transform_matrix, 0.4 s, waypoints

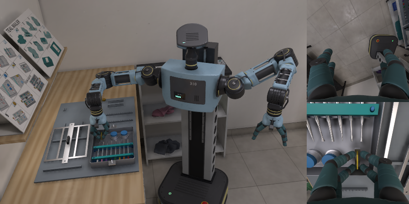R 425 -372 42, 0 0 -100, 51 -86 0, 8, tips 19 -12 130, 19 13 131, -19 12 131, -19 -12 131. L 252 441 110, 0 0 -100, 0 -100 0, 112, tips 19 66 131, 19 -66 131, -19 -66 131, -19 66 131. Base. Camera 1427 464 980, -76 -39 -51, -42 91 -6
right matrix: 0.862 0.506 -0.002 0.425 0.506 -0.862 -0.003 -0.372 -0.003 0.001 -1.000 0.042; gripper: 0.008; thumb: 0.019 -0.012 0.130; index: 0.019 0.013 0.131; middle: -0.019 0.012 0.131; ring: -0.019 -0.012 0.131
left matrix: 1.000 0.001 -0.001 0.252 0.001 -1.000 -0.001 0.441 -0.001 0.001 -1.000 0.110; gripper: 0.112; thumb: 0.019 0.066 0.131; index: 0.019 -0.066 0.131; middle: -0.019 -0.066 0.131; ring: -0.019 0.066 0.131
base: 0.000 0.000 0.000

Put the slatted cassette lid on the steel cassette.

right matrix: 0.862 0.506 -0.007 0.438 0.506 -0.862 -0.006 -0.392 -0.009 0.002 -1.000 0.086; gripper: 0.010; thumb: 0.019 -0.013 0.130; middle: -0.019 0.013 0.131; ring: -0.019 -0.013 0.131
